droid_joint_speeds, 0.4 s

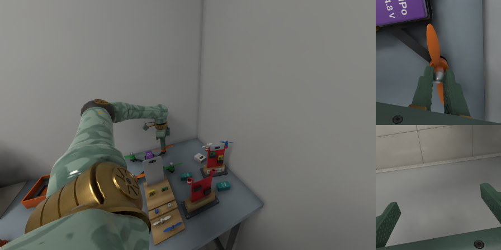R joints 153 80 -139 124 -116 105 -172, 398 -380 137, 0 0 -100, 0 100 0, 110. L joints 40 100 -50 76 130 -85 -27, 340 688 62, 0 0 -100, 47 88 0, 15. Torso joints 238. Base. Head 60 26. Camera 156 79 503, 45 78 -44, 86 -50 0

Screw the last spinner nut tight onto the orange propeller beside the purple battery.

[0.00, 0.00, 0.00, 0.00, 0.00, 0.00, 0.00, 0.00, 0.02, 0.00, -0.01, 0.00, -0.01, -0.01, -0.31, 1.00, 0.000, 0.000, 0.000, 0.000, 0.00, 0.00]
